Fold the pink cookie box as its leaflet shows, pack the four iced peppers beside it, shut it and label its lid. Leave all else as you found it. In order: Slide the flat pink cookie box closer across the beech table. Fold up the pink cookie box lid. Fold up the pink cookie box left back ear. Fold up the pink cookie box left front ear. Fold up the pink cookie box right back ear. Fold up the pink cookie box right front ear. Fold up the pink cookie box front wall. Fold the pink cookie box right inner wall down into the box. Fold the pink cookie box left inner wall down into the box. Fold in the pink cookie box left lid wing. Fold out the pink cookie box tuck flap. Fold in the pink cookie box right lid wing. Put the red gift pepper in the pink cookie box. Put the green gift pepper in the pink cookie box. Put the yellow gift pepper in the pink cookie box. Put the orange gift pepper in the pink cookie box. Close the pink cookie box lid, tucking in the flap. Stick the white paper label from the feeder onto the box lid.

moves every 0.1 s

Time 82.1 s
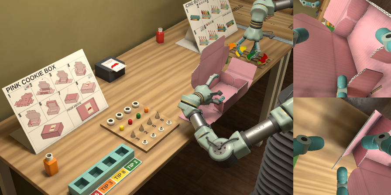C536 R629743683491599489437486424059t500464638i533519639m467519639e702670686 L576752621558519579564550441105t500561647i552470647m447470647e569749510

Lt500508498m470504492
Rt500499501
hold
hold
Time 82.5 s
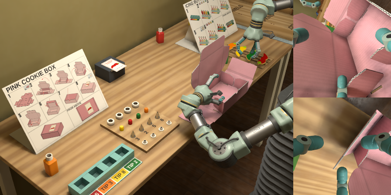C536 R629743683491599489437486424059t500463639i533519639m467519639e703670686 L576752621558519579564550441105t500561646i552470647m447470647e569749510

hold
Lt500508499
R499500500t500499501i501501502m499501502
R502511503t500498502
R506525507 Lm471504493
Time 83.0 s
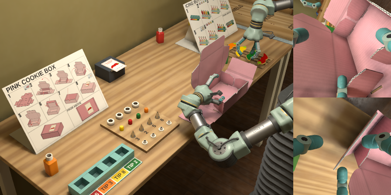C536 R629744684491599489437486424062t500461640i534520641m466520641e703670686 L576752621558519579564550441105t500561646i552470647m447470647e569749510

R503532503t500496506i504502506m496502506
R494528494i504502505m496502505
R483514481501501499500t500497504
R475499471t500499500i499500500m501500500e473493490
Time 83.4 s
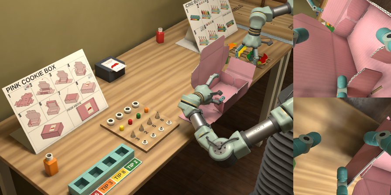C536 R628752683491599489437486424071t500457646i538522646m462522646e701675688 L576752621558519579564550441106t500562646i552470647m446469647e569749510

R470489465501500499500t500496501i503502501m497502501
R469485463501500499500 Lm472505493
R468489463502500498500i504502501 Lt500507500
R468494462502500498500i502501500 Lm473505493
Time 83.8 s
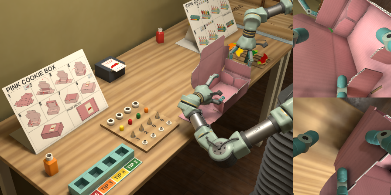C536 R619749671492599491436488424077t500454647i540523647m460523647e690671683 L576752621558519579564550441106t500561647i552470647m447470647e569749510

R468503463503500497500t500498500i503502500m498501500 Lm473505492
R469512464505500496500 Lt500506499
R474522470506500495500t500499500 Lm473505492
R479530477507500494500t500502500i499501500m501500500
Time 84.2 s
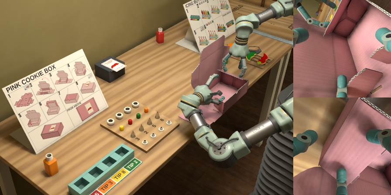C536 R608752658497600497436496423079t500452647i542523646m459523646e676671675 L576752621558519579564550441105t500561647i552470647m448470647e569749510

R486533485507500494500t500504500i495498500m505498500
R491531492507500495500t500511499i485493498m514493498
R495526498506500495500t500517497i478488495m521489495 Lt500507498
R497520502506500496500t500521495i475486492m525486491
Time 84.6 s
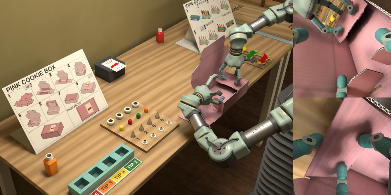C536 R605762656504600505436506424051t500461646i526516644m473516644e666676670 L576753621558519579564550441104t500560647i552470647m448470647e569749510

R498516503505500496500t500519494i480488492m520489491
R498516502505500496500i489493495m512493495
R497516501504499496500t500516493i490493485m509494485 Lt500508499m472504493
R497516502504499496500t500516488i497497488m503498488
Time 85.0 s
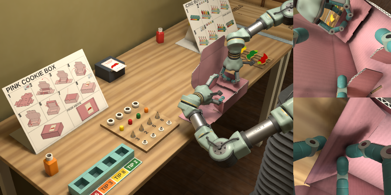C536 R606766657509599511436514424020t500468643i509507632m491506631e662678666 L576753621558519579564550441104t500560646i552470647m448470647e569749510

R498515502504499496500t500513489i501499491m498500492
R498515502504499497500t500508492i509504501m490505502
R498514502503499497500t500501494i516507506m483509507 Lt500509499m473504493
R498514503502499498500t500502496
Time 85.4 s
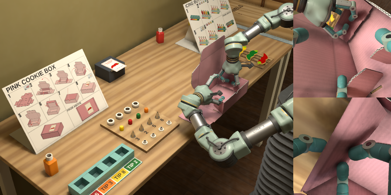C536 R606770658513598516437520425033t500468635i518511629m483511629e659680664 L576753621558519579564550441105t500560646i552470647m448470647e569749510

R499512504t500503496i513506505m487506506
R500509505t500501499i506502504m494502504
R501507505t500503499i496497499m504496499
R502506505499500501500t500508497i486491493m513491493 Lt500509499m472503493
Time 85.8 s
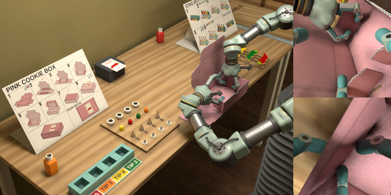C536 R605773659513598516437521425044t500468633i525515633m475515633e658682664 L576753621558519579564550441104t500561647i552470647m448470647e569749510

R502506505498500502500t500513495i480488488m519488488
R503505505497500503500i485491491
R503505506496500503500t500513494i489491494m512491494
R503505506495500504500i493493498m507493498
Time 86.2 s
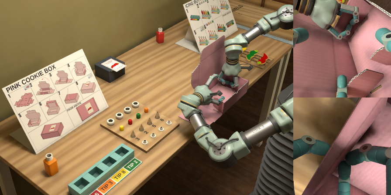C536 R606774660510599513437516424018t500474631i508509625m492509624e660683666 L576753621558519579564550441105t500561647i552470647m448470647e569749510

R503506507494500504500t500513495m506493499
R504507507493500505500
R505508508494500504500
R505509508495500503500
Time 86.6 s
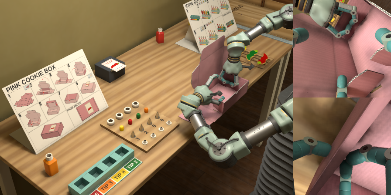C536 R606773660505600507436508423017t500476631i508511626m493510625e664684670 L576752621558519579564550441105t500561647i552470647m448470647e569749511

R504509507 Lt500510498
R504508507i494490496
Lm473503492
R503507506
R503506506
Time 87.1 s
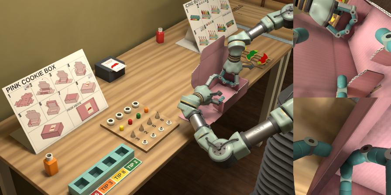C536 R606773661503600505436505423017t500476631i508511627m493511626e666684672 L576753621558519579564550441105t500561647i552470647m448470647e569749511

Lm472502493
R503505506
hold
hold
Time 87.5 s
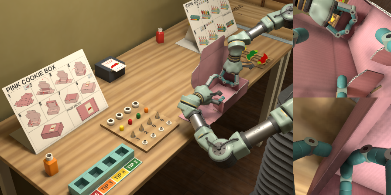C536 R606773661503600504436505423017t500477631i507511627m493511626e666684672 L576752621558519579564550441105t500561647i552470647m448470646e569749511

hold
R504505506t500511494i492489494m507489495
R504504507t500512493i491488492m508488493
Rt500516492i488486491m511486492 Lt500510498
R504503507
R505502508
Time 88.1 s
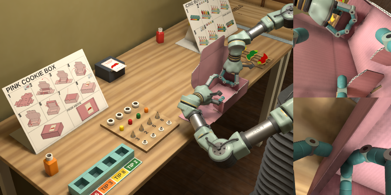C536 R606773661503600504436505423017t500478632i507512628m493511628e666684672 L576752621558519579564550441105t500561646i552470647m448470646e569749511

Ri488485489m512486490
Lt500511499
R504503507
Lm472501494
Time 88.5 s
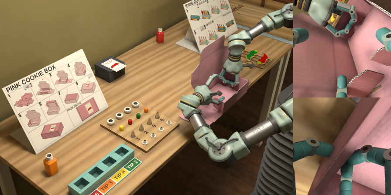C536 R606772661503600504437505423016t500478632i507512628m494512628e667684672 L576752621558519579564550441105t500562647i552470647m448470647e569749511

Lt500510498
Rt500516490i486485488m513485489
hold
hold
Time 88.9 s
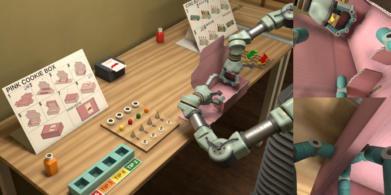C536 R607773662503600504436505423009t500482631i507507628m494507628e667684672 L576752621558519579564549441107t500562647i552470647m447469647e569749511

Rt500515491i485488488m514488489 Lt500509498m473503493
hold
hold
Rt500514491i484489487m515489488 Lm474504493
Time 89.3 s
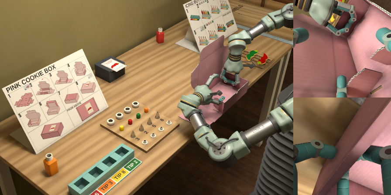C536 R607773662503600504436505423006t500484631i506505629m494505628e667684672 L576752621558519579564549441106t500562647i552470647m447469647e569749511

hold
Lt500509499
Rt500514491 Lt500508499
Lm474505493
R501502503
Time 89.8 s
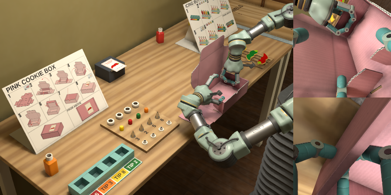C536 R607773662503600504436505423005t500484631i506505629m494505629e667684672 L576752621558519579564549441106t500561647i552470647m447469647e569749511

R501501503
R501500503 Lm474505493
R501499503
R500498502
hold
Lt500507498m474505492
hold
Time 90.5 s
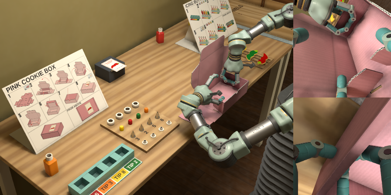C536 R607772662503600504436505423005t500484632i506505630m494505630e667683672 L576753621558519579564549441105t500561646i552470647m449470647e569749510

hold
Lt500508499
hold
hold
L500516500m472504494
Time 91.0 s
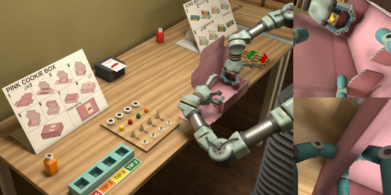C536 R607772662503600504436505423005t500484632i506505630m494505630e667683672 L576753621558519579564549441104t500561646i552470647m449470646e569749510

L499515498
L498513497
L497512496
L497509497
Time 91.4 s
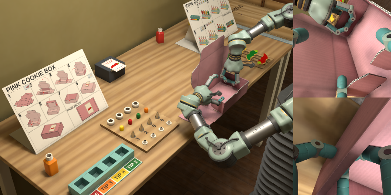C536 R607772662503600504436505423005t500484632i506505630m494505630e667683672 L575752620558519579564549441106t500562646i552470647m447470646e569749510

L498505498m473504494
L499500499t500507500
L499493500t500506500i501499500m474503494
L503485500499502500500t500510499i506497500m472499492
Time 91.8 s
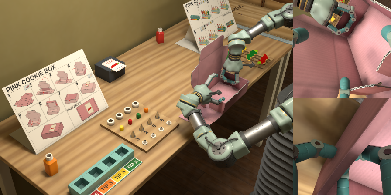C536 R607772662503600504436506423005t500484632i506505630m494505630e667683672 L575750620558520579564549441117t500569646i553469647m437472646e569748509

L509478499501506503500t500501500m474499492
L519478499503514510500t500497501
L527482501505521517500m494500498
L533488503507526523500m517498506
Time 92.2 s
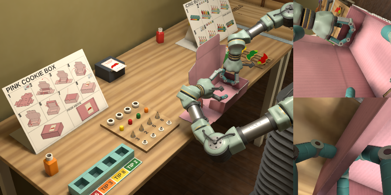C536 R607772662504600504436506423005t500484632i506505630m494505630e667683673 L581745619567525570547559434133t500568647i558467647m416471639e565744512

L535493505508529526500m523498507
R502499500 L536494506508530527500m521499506
L536494506508530527500m513497503
L537494506508530527500
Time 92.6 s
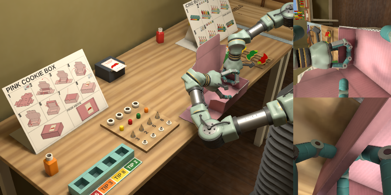C536 R607772662503600504436506423005t500484632i506505630m494505630e668683673 L591744621577540551508572431120t500568647i558467647m438468646e561738524

L537494505508530526500
L538494505508530526500
L537494505508530527500t500501500i499500500
L535496507508530527500t500499500i496502500m504502500
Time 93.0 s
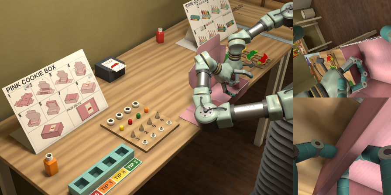C536 R607772662503600504436506423005t500484632i506505630m494505630e667683673 L605743622574562526458573445119t500568647i558467647m442466647e558729538

L532500510508530527500t500489501i483509501m516509501
L529504513508530527500t500495501i494503501m506503501
L527506515508530527500t500501499i504498499m497498499
L525507516508530527500
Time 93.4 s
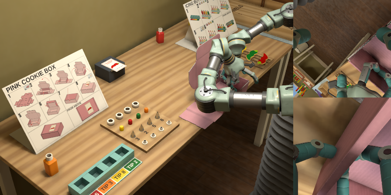C536 R607772662503600504436506423005t500484632i506505630m494505630e667683673 L612744625560579511427560469104t500562648i550471648m449470648e558719554

L525507516508529527500t500504499i507496499
L525508516509529527500
L526508515509529526500
L526508515508530526500
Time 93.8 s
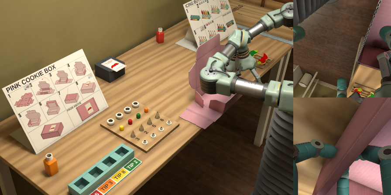C536 R607772663503600504436505423005t500484632i506505630m494505630e667683673 L621748631532595503406532507116t500566647i557467647m443467646e563707570

L526508515508530527500t500499500i499500500
L523510516508530527500t500501500i501499500m499499500
L520513518509530527500
L517515520509530526500
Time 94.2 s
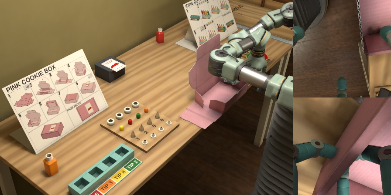C536 R607772663503600504436505423005t500484632i506505630m494505630e667683673 L627752637503600505409500542117t500567647i558466647m443466646e573697585

L515517522509529526500m499500500
L512514518507523521500
L508508510504514513500
L503503503502506506500
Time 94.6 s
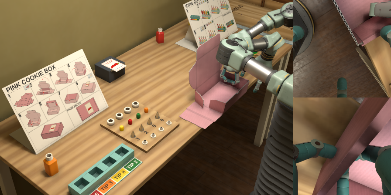C536 R607772663503600504436505423005t500484632i506505630m494505630e667683673 L630757643484598513423479561118t500567647i558466647m442466646e583690595

hold
L500499499
hold
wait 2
L500498498
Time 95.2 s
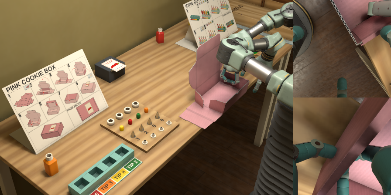C536 R607772663503600504436505423005t500484632i506505630m494505630e667683673 L630757643482597514425477562118t500567647i558466647m442466646e583690596

hold
hold
hold
L501500499
L501505500
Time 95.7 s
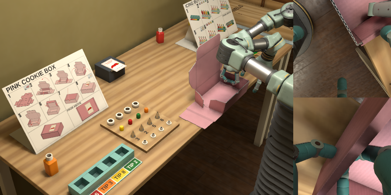C536 R607772663503600504436505423005t500484632i506505630m494505630e667683673 L630757643482597514425477562118t500567647i558466647m442466646e583690596

L502510500
L502513500
L502513500
L501513500
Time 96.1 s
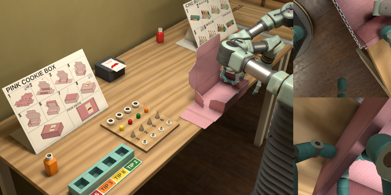C536 R607772663503600504436505423005t500484632i506505630m494505630e667683673 L630761643482597515425477562118t500568646i558466647m442466646e583693596

L501512499
L500514499
L499516499t500497501
L499515500
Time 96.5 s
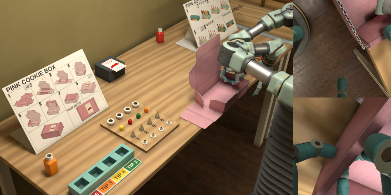C536 R607772663503600504436505423005t500484632i505505631m494505630e667683673 L631763643480596518425473561121t500571645i558466647m442466646e584694597

Lt500494502
Rm516490485
Lt500492503
L498510499t500490503
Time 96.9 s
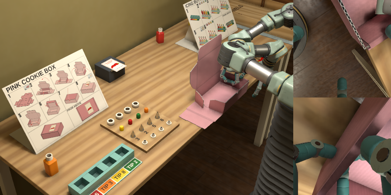C536 R607772663503600504436505423005t500484632i506505631m494505630e667683672 L631764644478596519426471560122t500574645i558466647m442466646e584694597

Lt500488503
Lt500486503
Lt500485503
Lt500483503
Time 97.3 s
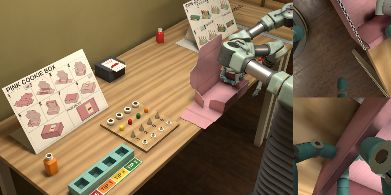C536 R607772663503600504436505423005t500484632i506505631m494505630e667683673 L630764644478596519426471560122t500574645i558466647m442466646e584694597

Lt500482504
Lt500481504
Lt500481503
Ri485489484 Lt500480503
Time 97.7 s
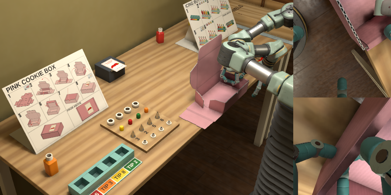C536 R607772663503600504436506423005t500484632i506505631m494505630e667683673 L630763644478596520426471560121t500572646i558466647m442466646e584694597

Lt500479503
Lt500479503
Lt500478503
Lt500477502
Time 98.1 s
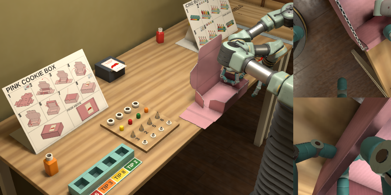C536 R607772663503600504436506423005t500484632i506505631m494505630e667683673 L630763644478596520426471560121t500571646i558466647m442466646e584694597

hold
Rt500509495i490493491m510493492 L501506497t500476502
Rt500502499i498499499m502499499 L501496496t500476502
R500497499t500499500i501501500m499501500 L503486494t500483501i494503500m506504500
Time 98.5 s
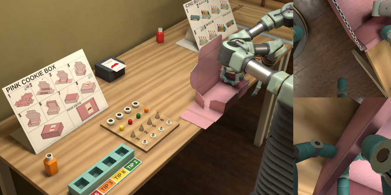C536 R607772663504600504436505423006t500483632i506505631m494505631e667683673 L630762644479596518425472560117t500565647i558466647m442467646e584693597

Rt500497500i502501500m498501500 L505480489t500485500i490506500m511506500
R500497498t500496500i503502500m497502500 L506477483t500493499i490506500m511506500
Rt500494500i507504500m492504500 L507477476t500499499i490506500m511506500
R500497497t500487501i516508501m484508501 L506480469499499499500t500499500i490506500m511506500
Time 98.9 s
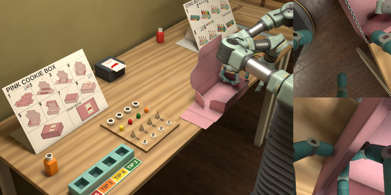C536 R607772662504600504436506423017t500477633i511508631m489508631e667682672 L632756638482597515425477562090t500554647i546473647m455474646e583689595

Rt500486505i522511507m478511507 L502483467499496498500t500497500i490506499m511506498
R500498498t500478513i525513515m475513515 L493485469499491497500t500494500i490506495m511506494
R500499498t500481512i520511513m479511513 L480485473500483495500t500492500i490506491m511506489
R500499497t500488508i513508508m486507508 L469486475500477494500t500489495i489507487m510506488
